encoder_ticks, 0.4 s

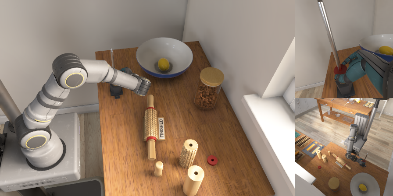R joints -19 34 1 100 70 71 -64, 365 308 100, -72 39 -57, 47 88 0, 20, tips 13 16 104, 13 60 105, 5 37 53. Torso joints 573. Base. Camera 352 -532 924, 12 64 -76, 98 -18 1
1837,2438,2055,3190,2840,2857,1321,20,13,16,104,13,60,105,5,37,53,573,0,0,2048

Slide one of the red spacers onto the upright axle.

1837,2438,2055,3189,2840,2856,1320,19,13,15,104,13,61,105,5,37,53,573,0,0,2048
